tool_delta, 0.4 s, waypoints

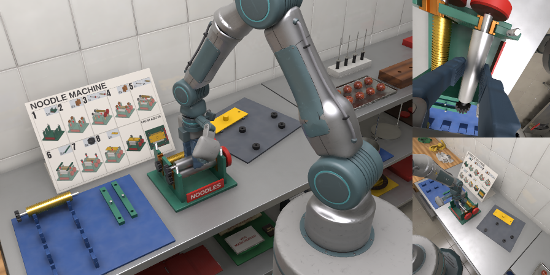R -71 818 1041, 0 100 0, 52 0 -86, 31. Base. Camera 928, -3 57 82, 100 5 0

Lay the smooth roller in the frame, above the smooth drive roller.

R499500501501499500469 B500500500
